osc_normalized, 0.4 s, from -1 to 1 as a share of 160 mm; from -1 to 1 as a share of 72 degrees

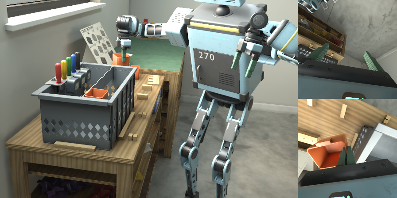R 295 -478 257, -1 -1 -100, 48 88 -2, 2. L 367 249 365, 16 -13 -98, 63 78 0, 110. Base. Camera 1611 726 703, -74 -57 -36, -62 78 5

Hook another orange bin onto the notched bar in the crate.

[0.191, 0.317, 0.492, 0.000, 0.003, 0.295, 1.00, 0.000, 0.000, 0.000, 0.000, 0.000, 0.000, -1.00, 0.000, 0.000, 0.000]
